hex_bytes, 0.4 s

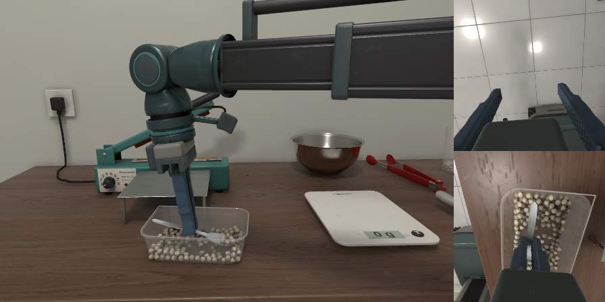R -61 226 431, 12 99 -1, 11 0 99, 6. L -263 228 -160, 0 100 0, -1 0 100, 80. Camera 277, 0 24 97, 100 2 0

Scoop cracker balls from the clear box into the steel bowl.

7ED7FE76880758B7FFFFC8007FF800800800800000
